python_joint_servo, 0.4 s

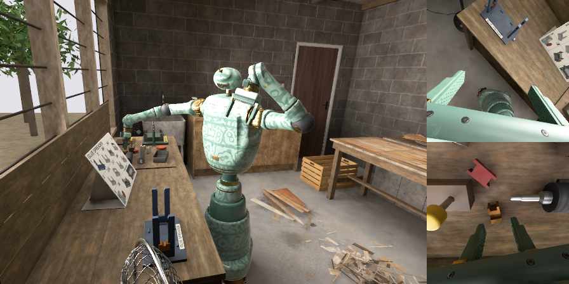R joints 49 80 -58 57 113 -74 12, 397 -705 68, 19 -7 -98, 31 95 -1, 43. L joints 103 71 -47 119 -132 144 0, 377 329 442, 40 -13 -91, 5 -99 16, 110. Torso joints 367. Base. Camera 1180 947 616, -70 -66 -27, -69 72 4
right.servo_j([0.858, 1.393, -1.015, 0.986, 1.980, -1.291, 0.218])
right.gripper.move(0.043)
left.servo_j([1.796, 1.236, -0.816, 2.086, -2.310, 2.510, 0.004])
left.gripper.move(0.110)
torso.move(0.367)
base.move(0.000, 0.000, 0.000)

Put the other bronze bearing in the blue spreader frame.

right.servo_j([0.821, 1.320, -1.020, 0.886, 1.961, -1.216, 0.167])
